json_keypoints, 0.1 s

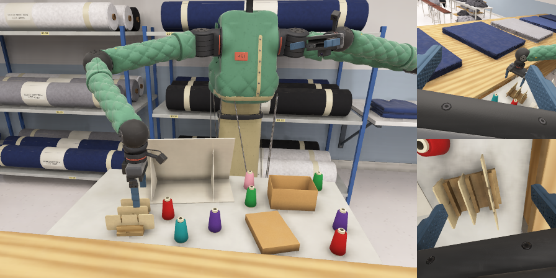R 816 -445 156, 0 0 -100, 100 3 0, 110. L 671 107 612, 64 -76 -7, -76 -64 -10, 110. Base. Camera 1626 -236 653, -93 2 -36, 2 100 0
{"right": {"points": [816.5, -445.0, 275.9, 751.3, -446.7, 156.1, 881.3, -442.9, 155.8]}, "left": {"points": [593.4, 198.7, 621.0, 621.1, 66.0, 605.6, 720.4, 148.8, 619.0]}, "base": [0.0, 0.0, 0.000]}

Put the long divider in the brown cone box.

{"right": {"points": [816.1, -450.0, 269.2, 770.8, -451.1, 149.4, 860.8, -448.6, 149.1]}, "left": {"points": [593.5, 198.8, 620.9, 621.2, 66.1, 605.6, 720.5, 148.9, 618.9]}}
